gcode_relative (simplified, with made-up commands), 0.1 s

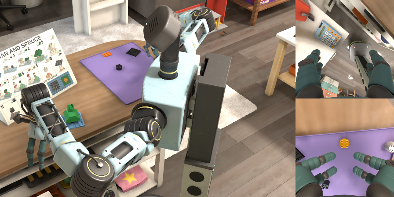R 254 -633 64, -1 1 -100, -75 66 1, 34, tips 18 -25 110, 19 25 110, -19 25 110, -19 -25 110. L 369 322 287, 0 0 -100, 0 -100 0, 112, tips 19 66 131, 19 -66 131, -19 -66 131, -19 66 131. Base. Camera -160 1095 1231, 19 -75 -63, -96 -27 3

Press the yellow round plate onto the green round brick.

T1 G91 G1 X0.6 Y0.0 Z-1.3 A0.2 B-0.2 C-0.3 S33.8
